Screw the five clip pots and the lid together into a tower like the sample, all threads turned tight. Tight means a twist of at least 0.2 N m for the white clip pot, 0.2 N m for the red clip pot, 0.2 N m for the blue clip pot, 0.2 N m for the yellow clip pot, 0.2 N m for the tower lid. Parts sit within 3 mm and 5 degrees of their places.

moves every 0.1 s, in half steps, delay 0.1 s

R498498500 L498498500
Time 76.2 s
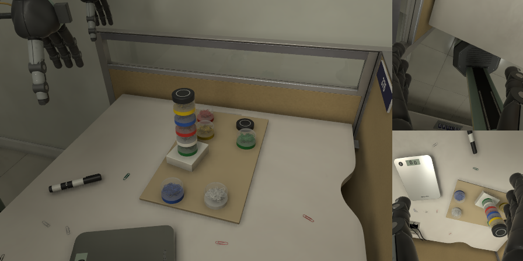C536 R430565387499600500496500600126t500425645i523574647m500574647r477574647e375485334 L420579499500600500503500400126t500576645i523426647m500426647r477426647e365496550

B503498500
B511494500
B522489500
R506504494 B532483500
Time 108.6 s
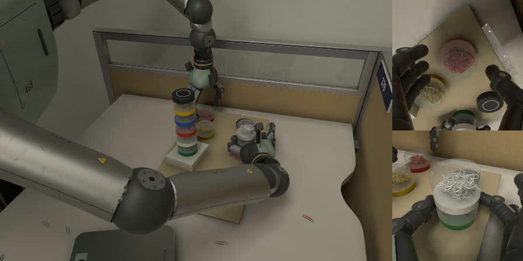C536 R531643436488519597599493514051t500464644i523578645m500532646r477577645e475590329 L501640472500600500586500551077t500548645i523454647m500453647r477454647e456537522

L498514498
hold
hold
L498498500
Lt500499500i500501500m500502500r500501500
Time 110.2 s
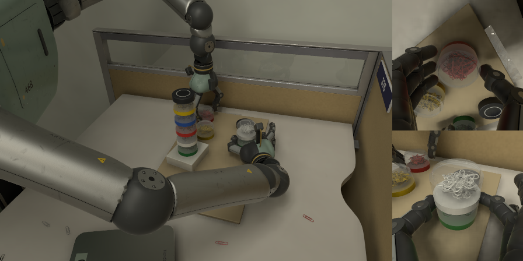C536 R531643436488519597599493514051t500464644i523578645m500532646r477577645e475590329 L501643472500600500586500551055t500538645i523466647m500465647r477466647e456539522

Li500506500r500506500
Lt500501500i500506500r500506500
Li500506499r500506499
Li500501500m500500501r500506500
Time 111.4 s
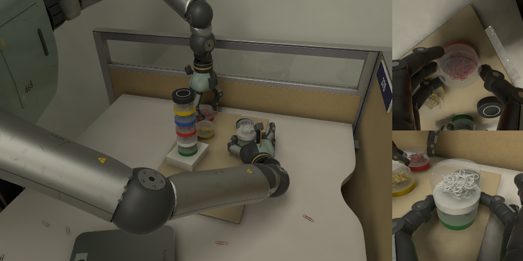C536 R531643436488519597599494514051t500464644i523578645m500532646r477577645e475590329 L501640472500600500583500555053t500537645i523474646m500466646r477476646e456539522

L500420496500406500500e493452490
L513428481500394500500r500507499e506450475
L526442466500394502500e523458458
L541464451500392502500e538466441
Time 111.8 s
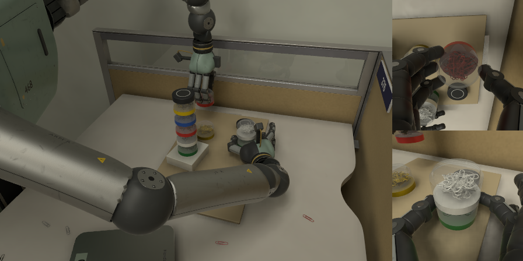C536 R531643436488519597599493514051t500464644i523578645m500532646r477577645e475590330 L502625470501600500535500594053t500537645i523474646m500466646r477477646e454528521

L550484442500392500500e548486435
L552494438500392500500e550500434
L550496440500394500500e545498431
L550496440500392498500e543502429
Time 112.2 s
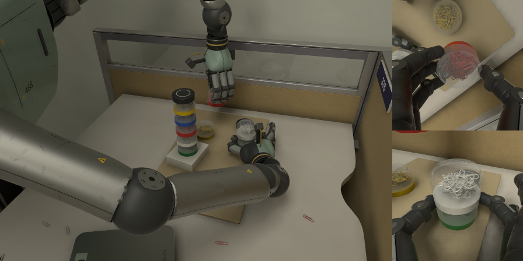C536 R531643436488519597599493514051t500464644i523578645m500532646r477577645e475590330 L512620459500600500457500590053t500537645i523474646m500467646r477477647e462524508

L552496438500392498500e541504425
L550498440500396498500e537510427
L550496442500398498500e535520429
L541500449498410498500e532528440
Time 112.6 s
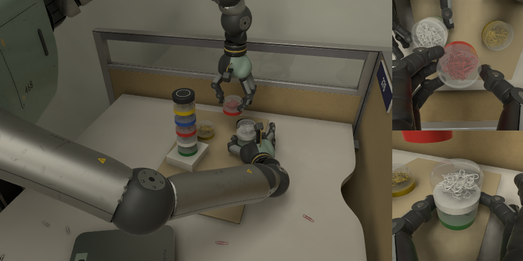C536 R531643436488519597599493513051t500464644i523578645m500532646r477577645e475590329 L524620446500600500405500532053t500537645i523474646m500467646r477477647e471524492

L529504462500430500500
L517502479500460500500
L504500494500486498500
hold
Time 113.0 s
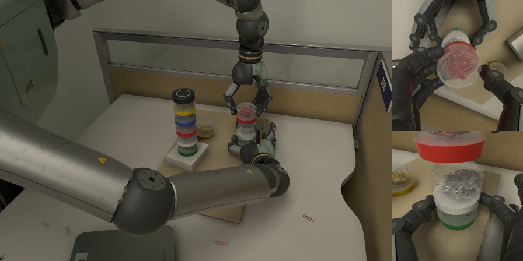C536 R531643436488519598599493513051t500464644i523578645m500532646r477577645e475590329 L531620437499600500402499481053t500537645i523474646m500467646r477477647e475529482

hold
L502508500
L504520502
L502524502
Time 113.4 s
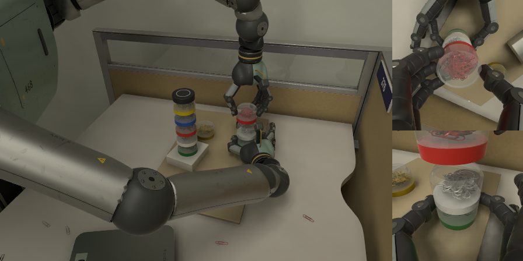C536 R531643436488519597599493513051t500464644i523578645m500533646r477577645e475590329 L531621437500600500402500480053t500537645i523474646m500467646r477477647e475529482

L500518502500508500500
L498508500500548500500
L500500498500592498500e499482484
L500500498500616498500
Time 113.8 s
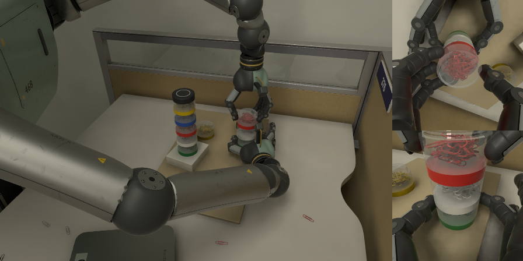C536 R531643436488519597599493513051t500464644i523578645m500533646r477577645e475590329 L532625437500600500400500494053t500538645i523474646m500467646r477477647e476531481

L500498498500620500500
L498498498500620500500e496474478
L498500496500618498500
L498498496500620498500
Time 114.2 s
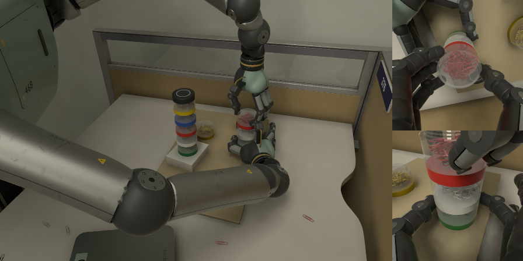C536 R531643436488519598599494513051t500464644i523578645m500533646r477577645e475590329 L532625437500600500431500572053t500538645i523474646m500467646r477477647e475525478

L498498498500618500500e494472474
L496500498500616500500e497482480
L496498498500614500500
L496498500500614500500e502500494
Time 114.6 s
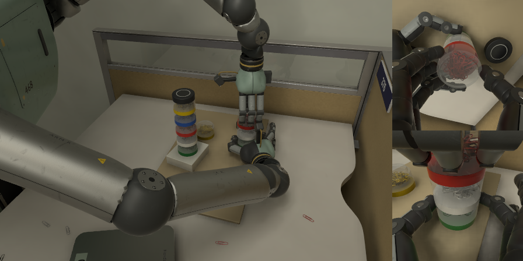C536 R531643436488519598599493513051t500464644i523578645m500533646r477577645e475590329 L531626436500600500512500599053t500538645i523474646m500467646r477477647e473519475

L496498500500614498500e504506500
L496498502500614498500
L496498502500612500500e501500492
L496498502502612500500e504506496
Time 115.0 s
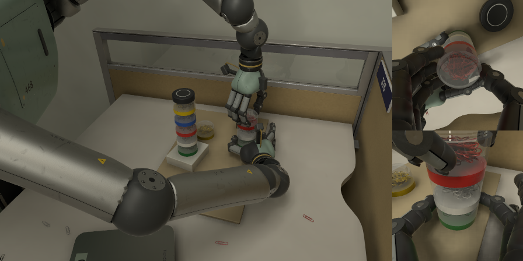C536 R531643436488519598599493513051t500464644i523578645m500533646r477577645e475590329 L531626436500600500583500556053t500537645i523474646m500467646r477477647e473518475

L496500502502612500500e504508498
L498498504500614500500i500507499r500507498
L498498504500612500500e502502494
Rm500454481 L498498502502612498500e502504496
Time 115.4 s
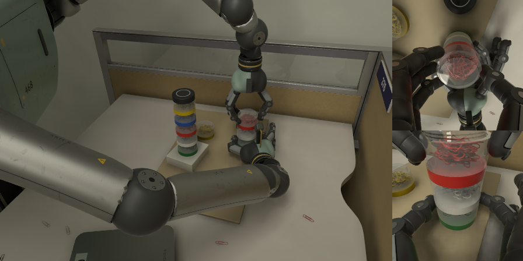C536 R531643436488519598599494513051t500464644i523578645m500533646r477577645e475590329 L531626437500600500599500486053t500537645i523474646m500467646r477477647e472517474

L498500502500614498500e504504496
L500498504500612500500e504502494
L500498504502612500500e504506494
L500500502502612500500e504508496
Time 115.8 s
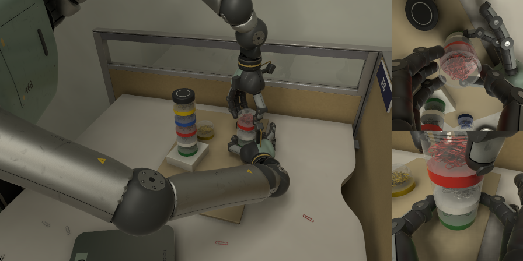C536 R531643436488519598599494513051t500464644i523578645m500533647r477577645e475590330 L531626437500600500546500411053t500537645i523474647m500467646r477477646e472517474

L500498502500614500500e504506496
L500498502500600500500e504506496
L500498502500556498500
hold
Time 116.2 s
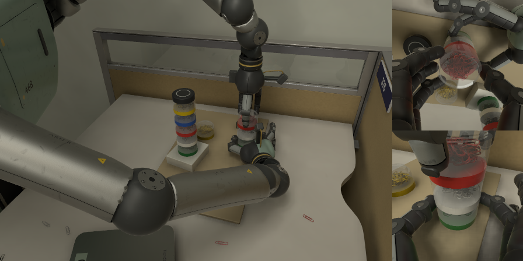C536 R531643436488519598599494513051t500464644i523578645m500533647r477577645e475590329 L531626438500600500476500403053t500538645i523474647m500467646r477477646e472517474

L498498500500502500500
hold
hold
L498498500500502500500t500492499i500504499m500503500r500504499
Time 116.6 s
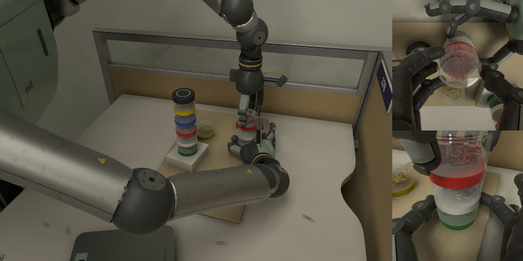C536 R531643436488519598599494513051t500465644i523578645m500533647r477577645e475590329 L531626438500600500460500408053t500538645i523475647m500467646r477477646e472517474

L498498500500506500500t500498500i500501500m500501500r500501500e504510500
L498498500500508500500t500501500i500499500m500499500r500499500e506514502
L498498500500498500500e506518506
L498498500500456500500t500501500i500499500m500499500r500499500e514546523
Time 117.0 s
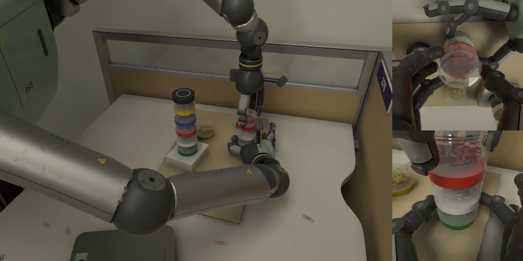C536 R531643436488519598599493513051t500465644i523578645m500533647r477577645e475590329 L531626437500600500458500409054t500539645i523474647m500466646r477477647e473518475

L498498500500408500500i500499500m500498500r500499500
L496500502500386500500t500503500i500496500m500496500r500497500
L498498500500384500500t500505500i500492500m500495500r500491500
L498498500500384500500t500506500i500489500r500487499
